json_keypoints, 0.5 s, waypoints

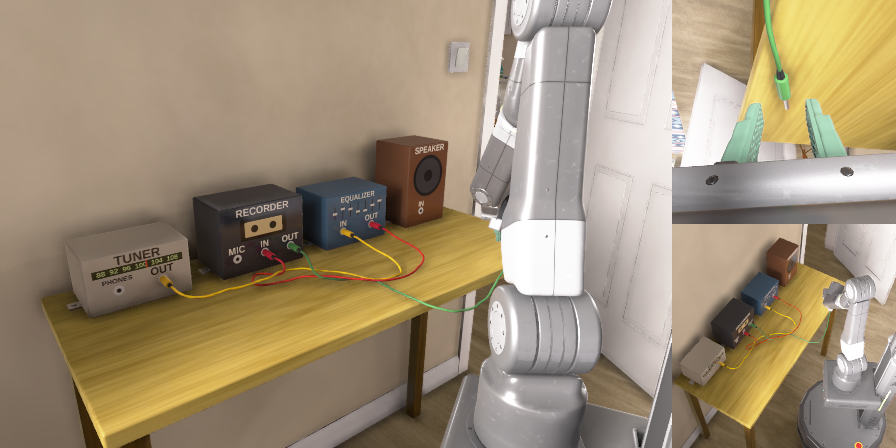R 141 -454 55, -4 -54 -84, 100 -8 1, 36. Camera 75 656 446, 38 -86 -33, -91 -41 1
{"arm": {"points": [145.2, -388.8, 156.4, 112.7, -451.4, 55.2, 169.0, -455.7, 55.6]}}

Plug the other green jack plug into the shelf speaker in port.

{"arm": {"points": [144.7, -405.4, 118.8, 114.1, -468.3, 18.1, 164.4, -472.7, 18.2]}}
